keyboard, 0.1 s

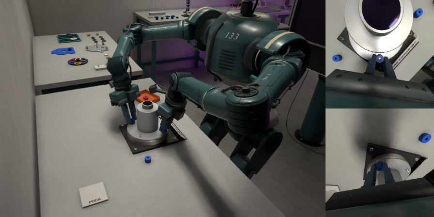R -108 537 824, 22 96 -18, 62 1 79, 21. L 21 538 772, -22 96 18, 62 -1 79, 21. Base. Camera 593, 1 51 86, 100 -2 0

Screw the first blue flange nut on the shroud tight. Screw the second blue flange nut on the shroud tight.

R> d1 e10 x21 L> a1 e10 x21
